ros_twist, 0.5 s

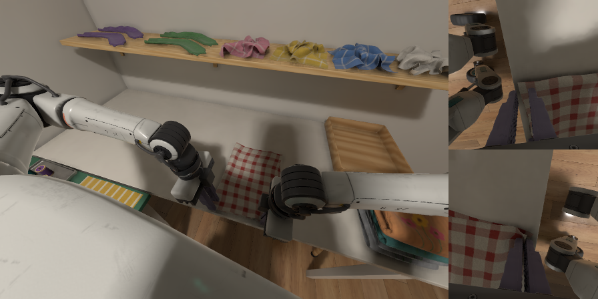R 314 -28 795, 7 4 -100, -99 -12 -7, 4. L 290 135 821, 2 -29 -96, 99 12 -2, 18. Base. Head 24 49. Camera 141 32 1280, 60 26 -76, 41 -91 0

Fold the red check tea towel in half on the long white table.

right_twist: {linear: {x: 0.002, y: 0.000, z: 0.014}, angular: {x: 0.00, y: 0.00, z: 0.00}}
right_gripper: {position: 0.000}
left_twist: {linear: {x: 0.000, y: 0.000, z: 0.000}, angular: {x: 0.00, y: 0.00, z: 0.00}}
left_gripper: {position: 0.018}
cmd_vel: {linear: {x: 0.000, y: 0.000}, angular: {z: 0.000}}
head: {pan: 0.00, tilt: 0.00}
